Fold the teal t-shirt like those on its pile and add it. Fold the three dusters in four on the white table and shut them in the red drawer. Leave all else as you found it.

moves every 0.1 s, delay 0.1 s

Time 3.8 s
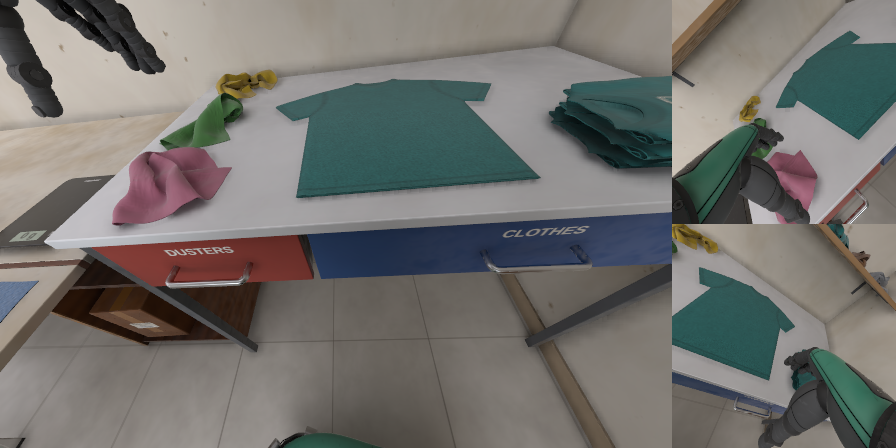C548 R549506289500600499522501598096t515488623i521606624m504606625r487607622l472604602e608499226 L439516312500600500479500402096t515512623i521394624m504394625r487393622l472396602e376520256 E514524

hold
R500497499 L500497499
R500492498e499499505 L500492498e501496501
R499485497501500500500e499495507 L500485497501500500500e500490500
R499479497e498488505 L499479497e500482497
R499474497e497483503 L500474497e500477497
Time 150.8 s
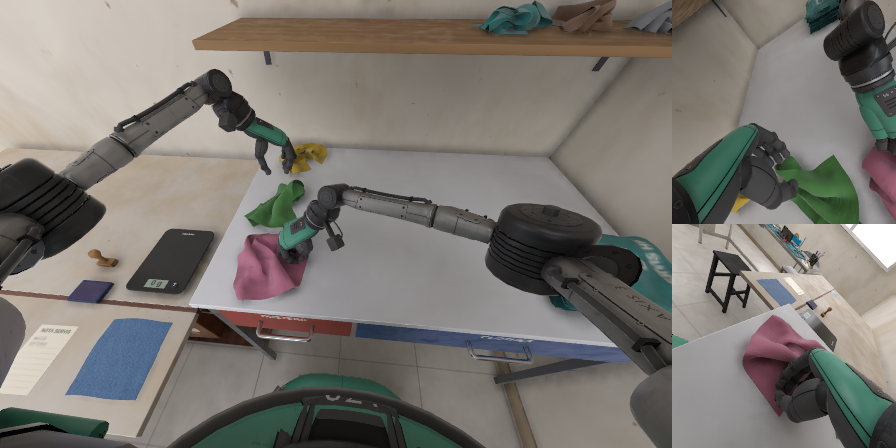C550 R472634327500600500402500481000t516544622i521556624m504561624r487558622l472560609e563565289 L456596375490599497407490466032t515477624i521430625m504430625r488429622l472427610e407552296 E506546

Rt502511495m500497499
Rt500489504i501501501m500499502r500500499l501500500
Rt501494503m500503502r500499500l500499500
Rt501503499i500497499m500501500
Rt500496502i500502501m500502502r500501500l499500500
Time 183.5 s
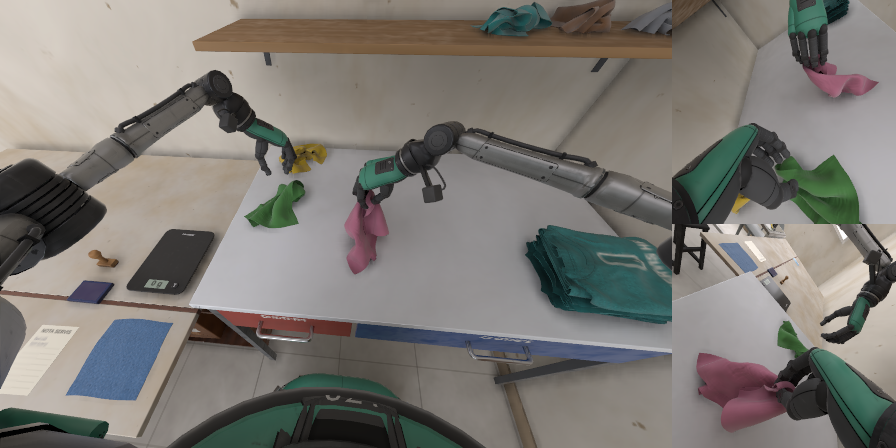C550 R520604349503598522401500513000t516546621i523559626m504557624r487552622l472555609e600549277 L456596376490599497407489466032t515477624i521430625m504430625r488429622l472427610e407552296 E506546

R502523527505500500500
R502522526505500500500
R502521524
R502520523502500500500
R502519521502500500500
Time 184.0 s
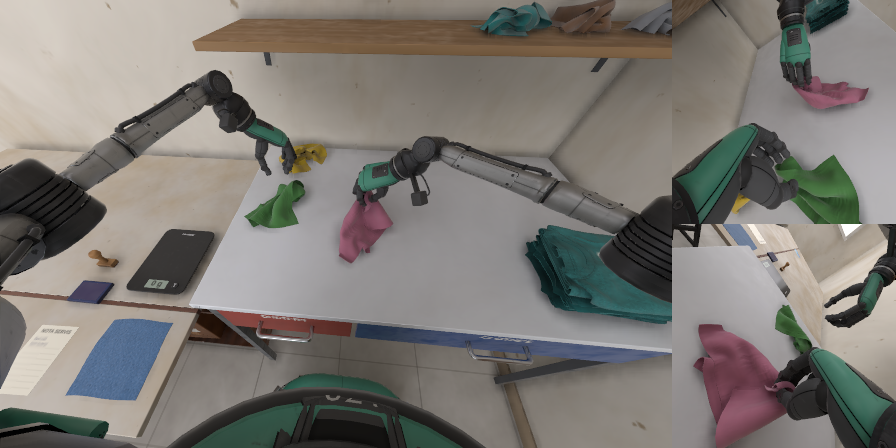C550 R521615363503596527401500512000t516546621i523559626m504557624r487552622l472555609e592555281 L456596376490599497407489466032t515477624i521430625m504430625r488429622l472427610e407552296 E506546

R502519521502500499500
R502518520
R502518520502500500500
R502518518502500500500
R502516516
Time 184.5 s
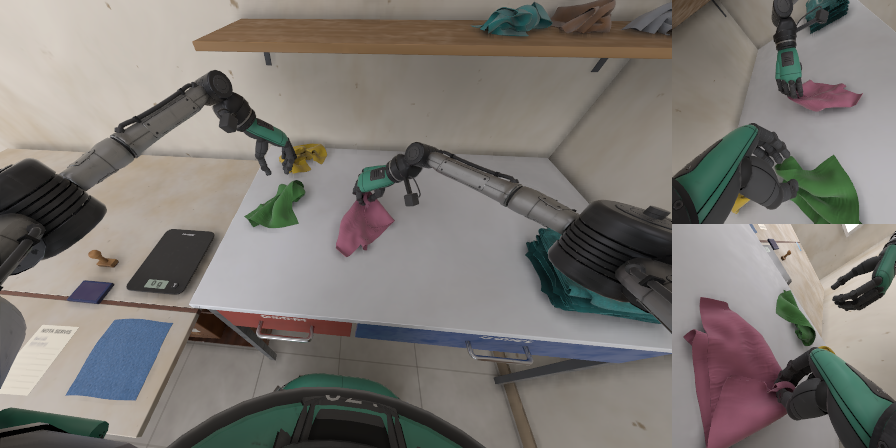C550 R522625373503596529401500512000t516546621i523559626m504557624r487552622l472555609e582560285 L456596376490599497407489466032t515477624i521430625m504430625r488429622l472427610e407552296 E506546

R501509510
hold
R500499501
hold
hold
hold
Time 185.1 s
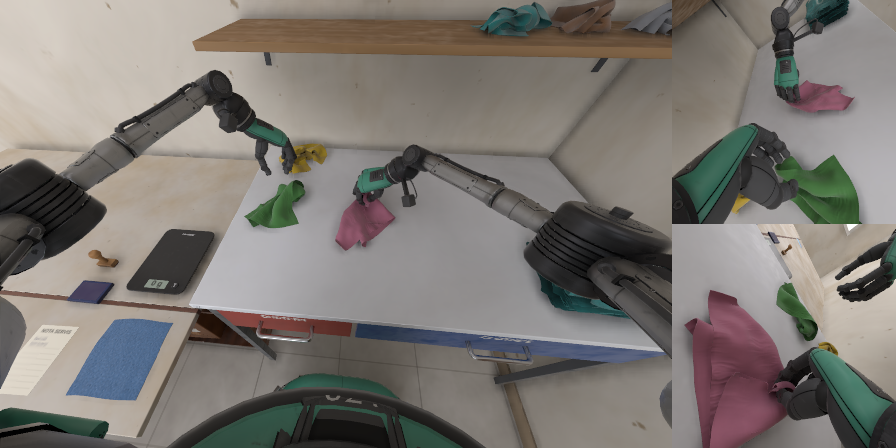C550 R522628377504595530401500512000t516546621i523559626m504557624r487552622l472555609e576562287 L456596376490599497407489466032t515477624i521430625m504430625r488429622l472427610e407552296 E506546

hold
Rt502518491i497483493m500494498r500501500
Rt501507497i497489496m500496499r500502500l500502500
Rt500493502i498498499m500501501r500507500l500506500
Rt500488504i499501500m500502501r500507500l500506500
Rt500487504i499501500l500505500
Rt500491502
Rt500495500i500503500m500503500r500503500l500504500
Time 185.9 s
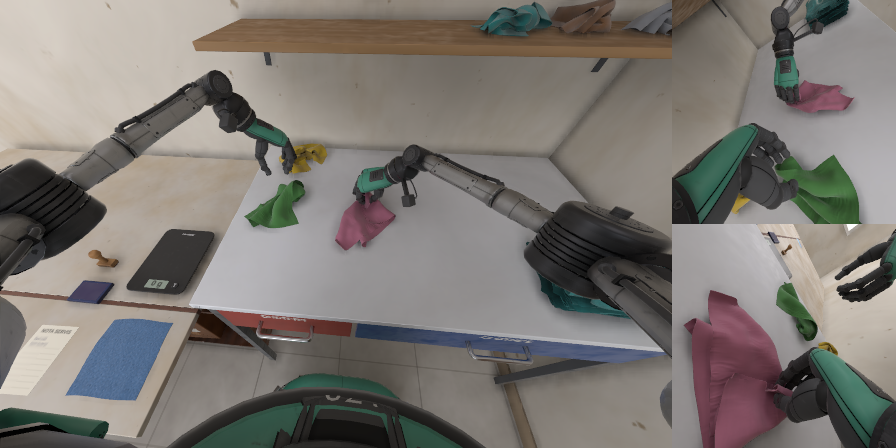C550 R522628377504595530401500512008t515536624i521559626m504559625r487560622l472561609e576562287 L456596376490599497407490466032t515477624i521430625m504430625r488429622l472427610e407552296 E506546

Rm500503500
hold
hold
Rt500497500i500503500m500503500r500503500l500503500
R500499499
hold
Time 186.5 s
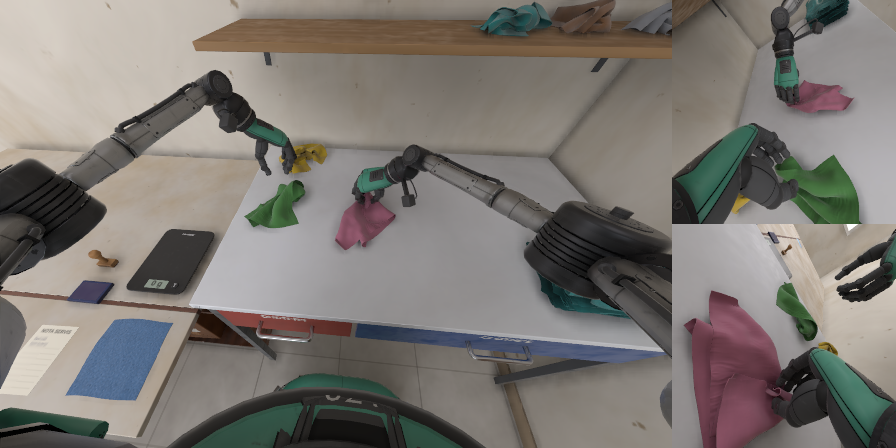C550 R522628377504595530401500512017t515531624i521563626m504563625r487563622l472566609e576562287 L456596376490599497407490466032t515477624i521430625m504430625r488429622l472427610e407552296 E506546

R500499500
Rt500497500i500503500m500503500r500503500l500503500
hold
Rl500502500
hold
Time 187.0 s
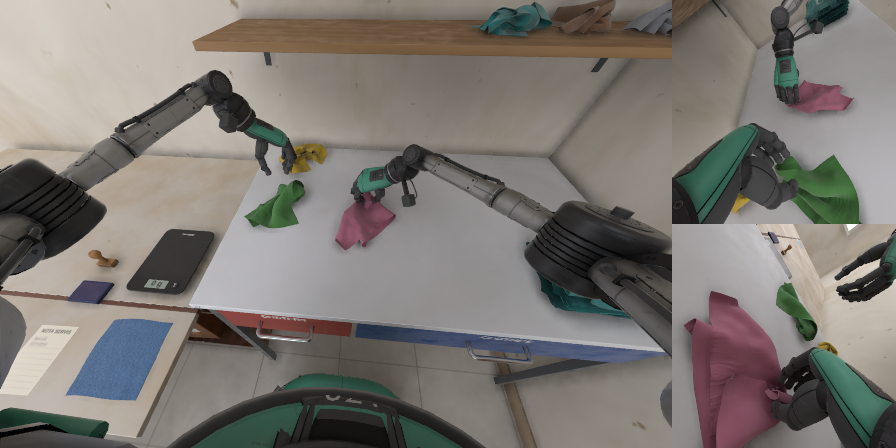C550 R522628377504595530401500512026t515526624i521567626m504567625r487568622l472570609e576562287 L456596376490599497407490466032t515477624i521430625m504430625r488429622l472427610e407552296 E506546

R500499499t500497500i500503500m500503500r500503500l500503500
hold
R500499500
R500499500
R500496500499502500500t500499500i500501500m500501500r500501500
R500492499497504500500
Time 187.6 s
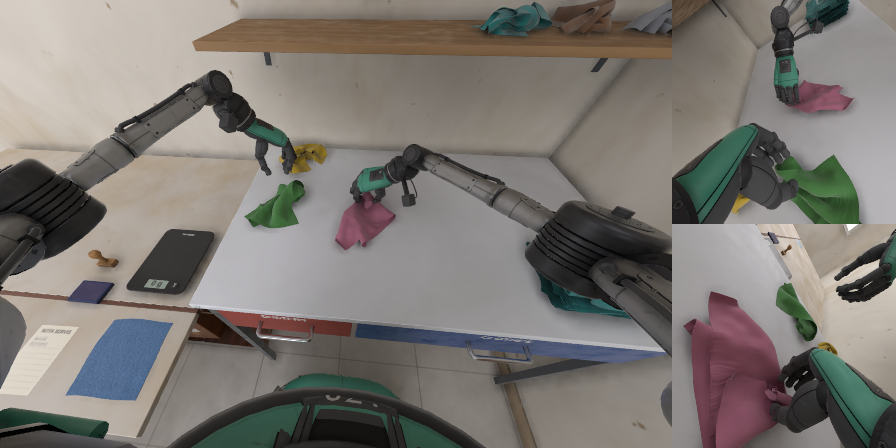C550 R522628376504595530401500512031t515523624i521570626m504570625r487571622l472573609e576562287 L456596376490599497407490466032t515477624i521430625m504430625r488429622l472427610e407552296 E506546

R500485498495506501500t500499500i500501500m500501500r500501500l500501500e505489503
R500480497493507501500e506486503
R500477497493507502500t500498500i500501500m500501500r500501500l500502500e506486503
R499480496493506502500
R499484494494509502500i500501500r500501500
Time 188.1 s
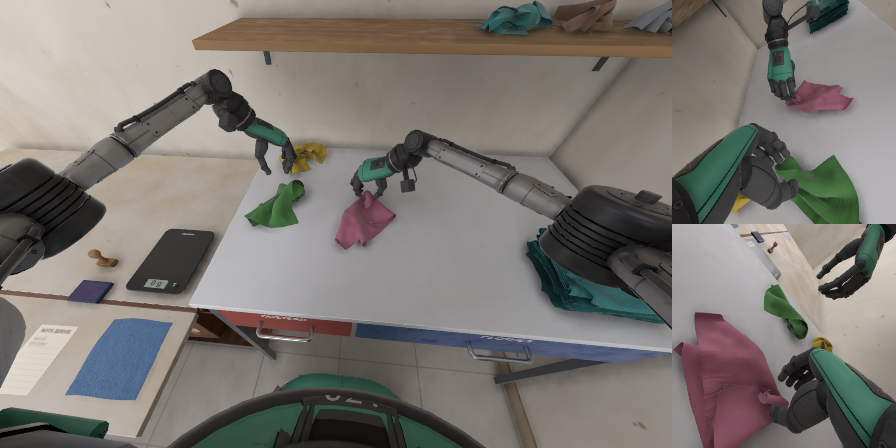C550 R522619375505598520403500523034t515522624i521572626m504572626r487572622l472574609e578557288 L456596375490599497407490466032t515477624i521430625m504430625r488429622l472427610e407552296 E506546

R499489493496513502500
R499493492497516502500m500501500
R497495491498517502500
R495495489498517503500i500501500r500501500
R494495487498517503500
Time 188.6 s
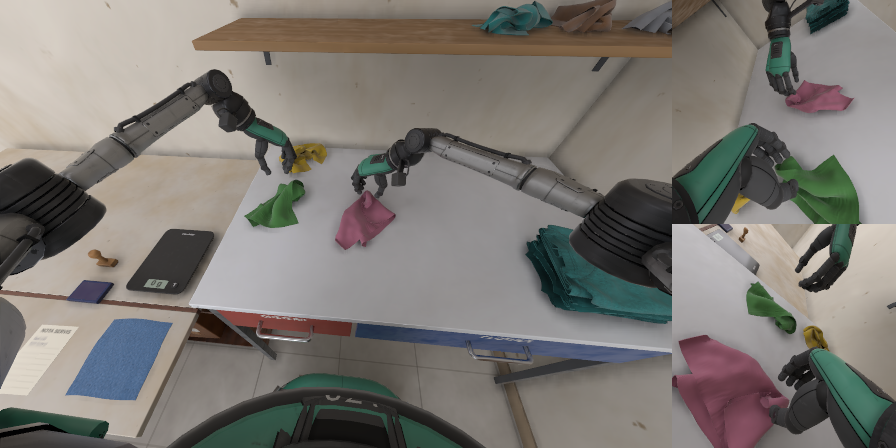C550 R521615371505599513411499546036t515521624i521572626m504573626r487573622l472575609e584553286 L456596375490599497407490466032t515477624i521430625m504430625r488429622l472427610e407552296 E506546

R494495487498517503500
R494495486497517502500e510488497
R493496485497517502500t500499500m500501500l500501500e508488498
R493496486497517503500
R492498485497518503500l500501500
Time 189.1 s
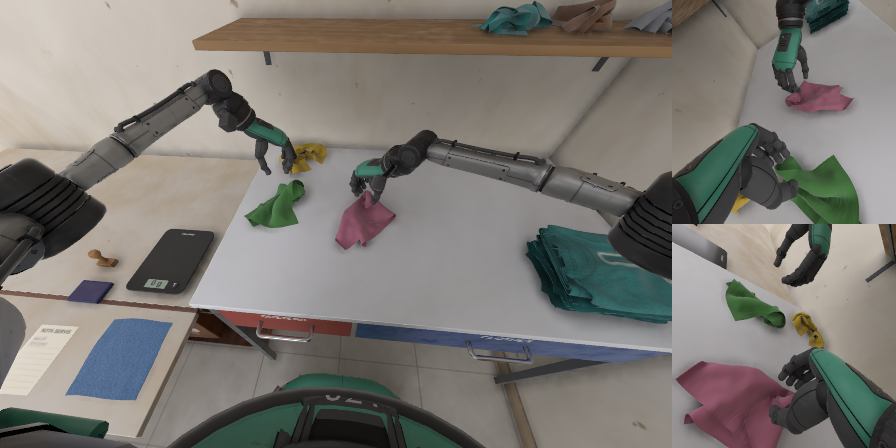C550 R518613364505600508428498569037t514521624i521573626m504573626r487574622l472575609e590549284 L456596375490599496407490466032t515477624i521430625m504430625r488429622l472427610e407552296 E506546

R493498485497518502500
R493498485497517502500t501499500i500501500r500501500l500501500
R493498486497517502500
R492498487498517503500
R492499488498518503500
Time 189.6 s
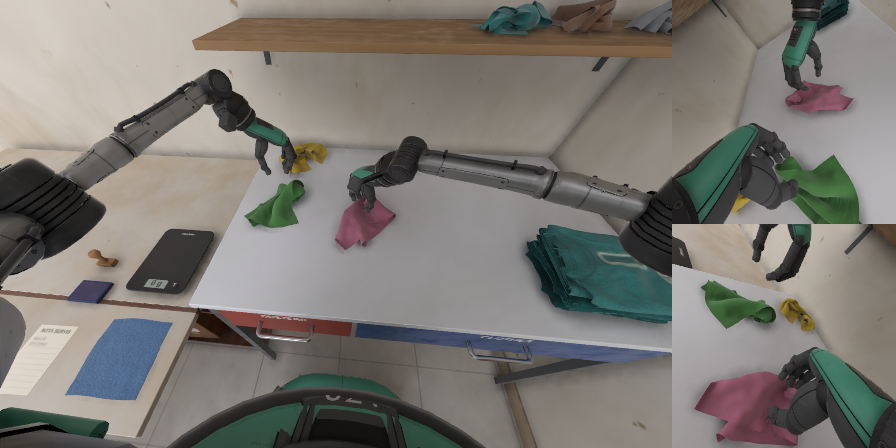C550 R514612357502600502452499588039t515520624i521574626m504574626r487575622l472577609e592548283 L456596375490599497407490466032t515477624i521430625m504430625r488429622l472427610e407552296 E506546

R493500489498517502500e496500502
R494500489498517501500
R494500490500517500500
R494502490500517500500
R493502490500516500500
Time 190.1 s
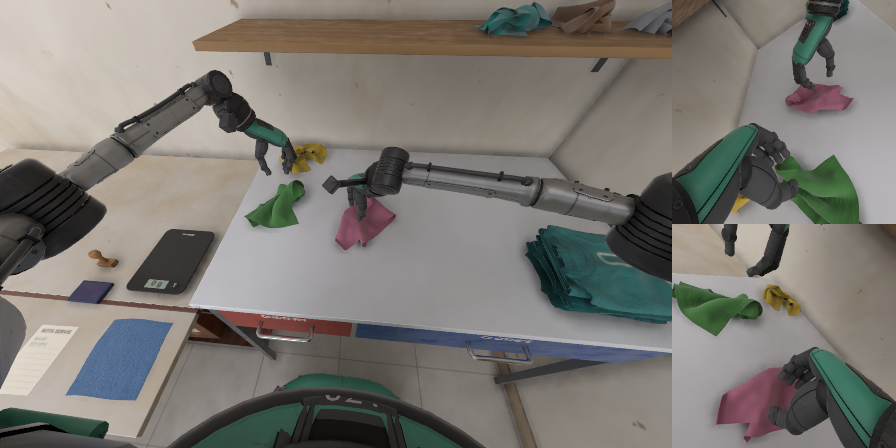C550 R511612351500600500480499598039t515520624i521574626m504574626r487575622l472577609e590549284 L456596376490599496407489466032t515477624i521430625m504430625r488429622l472427610e407552296 E506546

R493503490500516500500
R493504490500517500500
R494505491500517500500
R493505491499516500500e485504507
R493506491499516500500e483504507
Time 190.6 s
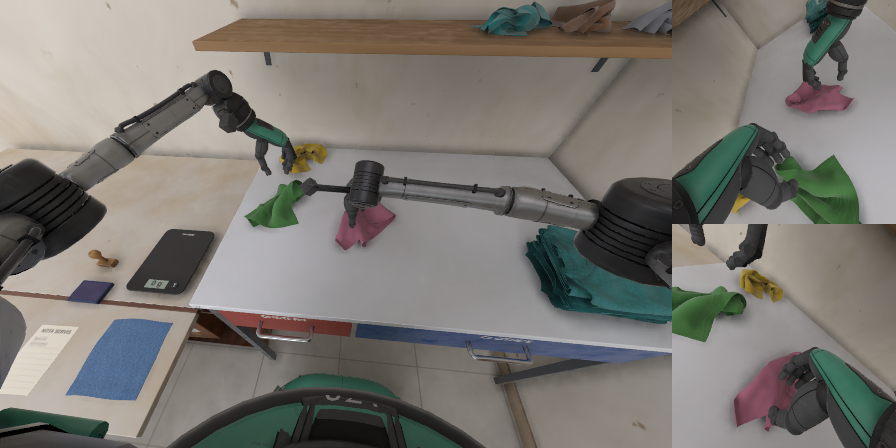C550 R508614347500600501509500600039t515520624i521574626m504574626r487575622l472577609e585553286 L456596376490599497407489466032t515477624i521430625m504430625r488429622l472427610e407552296 E506546

R493506491500517499500e482505506
R493507491500517500500e482508505
R493508492500517500500e482508504
R494509492500516500500
R493508493500516500500
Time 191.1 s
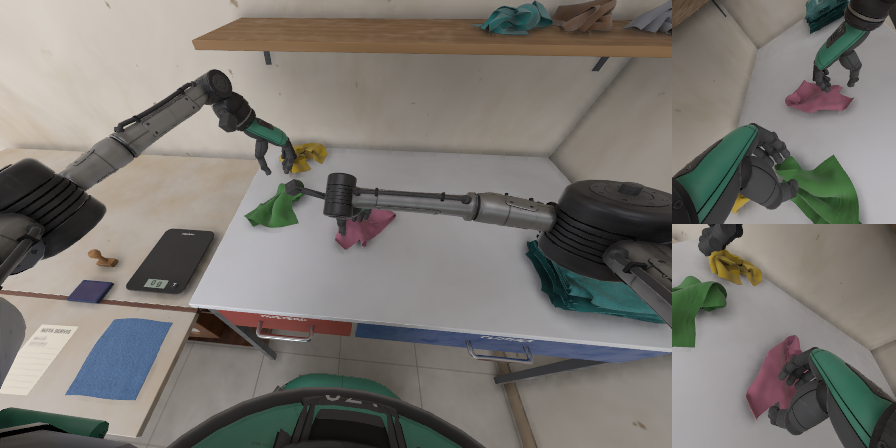C550 R504617342500600500537500593039t515520624i521574626m504574626r487575622l472577609e576556289 L456596375490599496407489466032t515477624i521430625m504430625r488429622l472427610e407552296 E506546

R493510492500516500500
R493510493500517500500
R493510493500517500500
R494508495500513500500
R497504497500507499500
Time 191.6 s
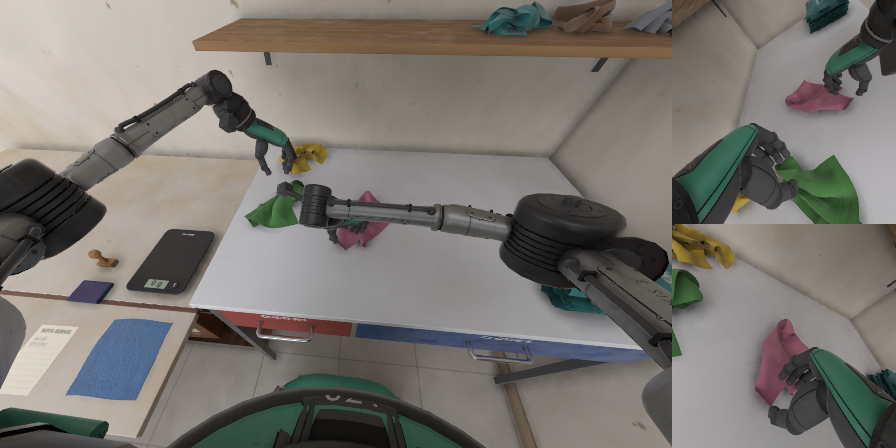C550 R501622339500600500562500578039t515520624i521574626m504574626r487575622l472577609e566561290 L456596375490599497407489466032t515477624i521430625m504430625r488429622l472427610e407552296 E506546

hold
hold
hold
R501508501
R501515502500501500500t500501500i500499500m500499500r500499500l500499500
R502519502e496505499
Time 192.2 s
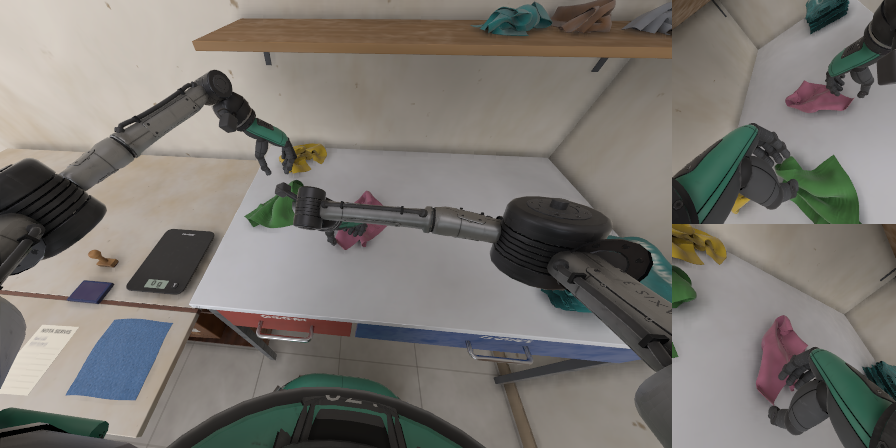C550 R501624339500600500565499576039t515520624i521574626m504574626r487575622l472577609e564563290 L456596376490599497407490466032t515477624i521430625m504430625r488429622l472427610e407552296 E506546

R502516502501502500500i500498500
R502514502i500499500
R501513501501501500500i500499500m500499500r500499500l500499500
R500511501501501499500t500501500
R500508501501502499500t499500500i500499500r500498500l500498500
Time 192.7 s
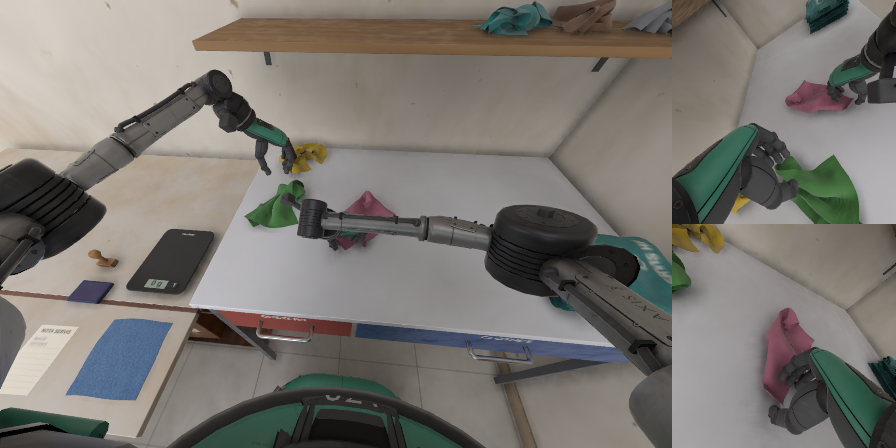C550 R501632340501600501567499575037t515520624i521572626m504573626r487574622l472576609e562566289 L456596375490599497407490466032t515477624i521430625m504430625r488429622l472427610e407552296 E506546

R500505501t500501500r500499500l500499500
R501503500
R501503500500501500500
hold
Rt500501500
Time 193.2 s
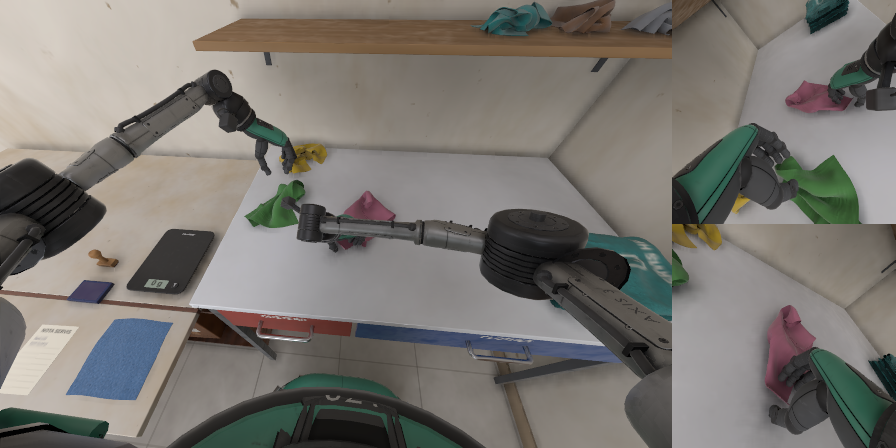C550 R501634340501600502568498573036t515521624i521572626m504572626r487572622l472574609e561567289 L456596376490599497407490466032t515477624i521430625m504430625r488429622l472427610e407552296 E506546

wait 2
Rt501502500i500498500m500499500r500497500l500496500
Rt501506499i500496499m500498499r500493500l500493500
Rt501511498i500493498m500496499
Rt502517496i499491498m501495499
Rt501515497
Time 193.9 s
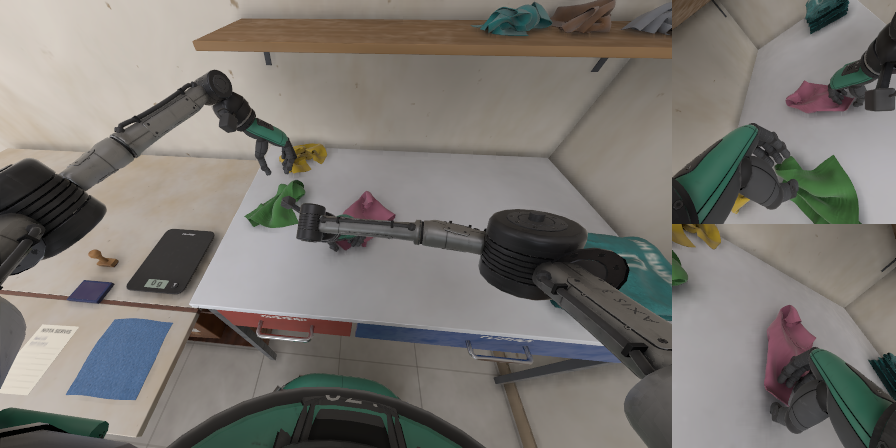C550 R501634340501600502568498573025t515527623i521566624m504569625r487566622l472568609e561567289 L456596376490599497407490466032t515477624i521430625m504430625r488429622l472427610e407552296 E506546

Rt500506499i500497500m500498500r500498500l500498500
Rt500497502r500497500l500496500
Rm500499501r500496500l500496500
R500501499m500499501l500497500
Rm500498501r500498500l500498500
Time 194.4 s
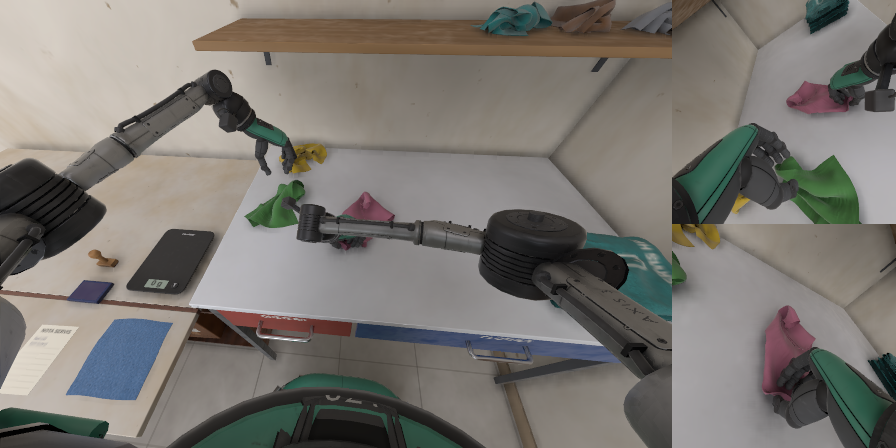C550 R501634340502600502568497573014t516534623i521562624m504566624r487562622l472564609e560567289 L456596376490599497407490466032t515477624i521430625m504430625r488429622l472427610e407552296 E506546

Rt499500500i500499500m500498500r500498500l500498500
Rt500502500i500498500m500498500
Rt500503499i500497500
Rt500508498i500495499m500497500r500499500l500499500
Rt500509498i500494499r500499500
Rt501510497i500494498m500497499r500498500l500498500
Rt501509497i500494499m500496499r500497500l500498500
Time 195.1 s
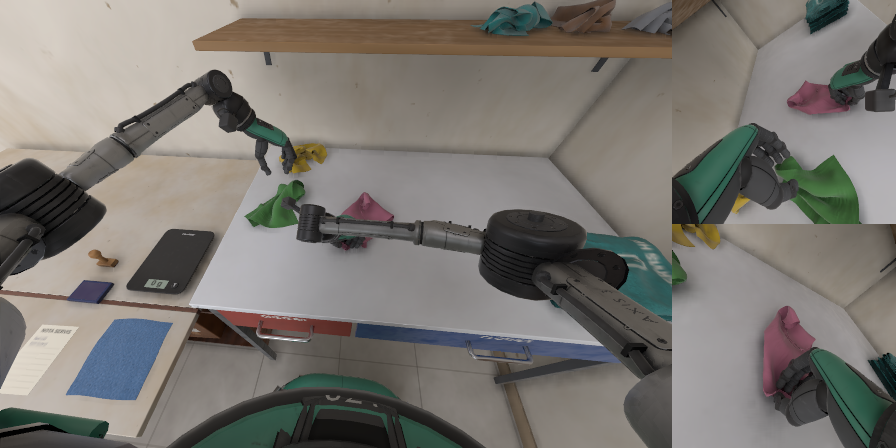C550 R501635340502600502568497573004t516540621i521557624m504561624r487559622l472561609e560567289 L456596376490599497407490466032t515477624i521430625m504430625r488429622l472427610e407552296 E506546

Rl500497500
Rt501508497i499494499m500497500
Rt501509497i499493498m500498500r500498500l500498500
Rt501510497i499492498m500497500l500498500
Ri500492497r500498500
Rt502512495i500490496m500497499r500498500l500498500
